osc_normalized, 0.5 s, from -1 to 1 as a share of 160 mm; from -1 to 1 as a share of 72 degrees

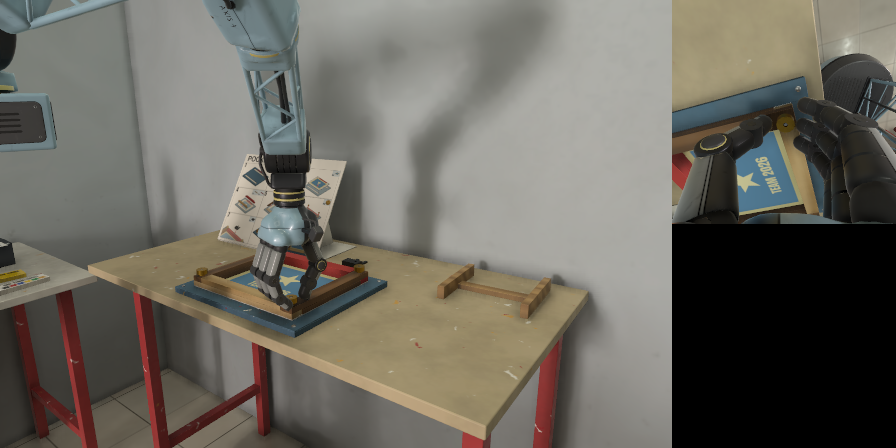R 538 -119 67, -2 -1 -100, -100 -6 2, 32, tips 0 -28 176, 30 26 178, 0 27 178, -30 26 178. Camera 168 -948 433, 48 84 -25, 86 -50 -2

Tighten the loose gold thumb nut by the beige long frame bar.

[-0.004, 0.010, -0.001, 0.001, 0.005, 0.643, 0.59, 0.000, 0.000, 0.000, 0.000, 0.000, 0.000, 0.000, 0.000, 0.000, 0.000, 0.000, 0.000]
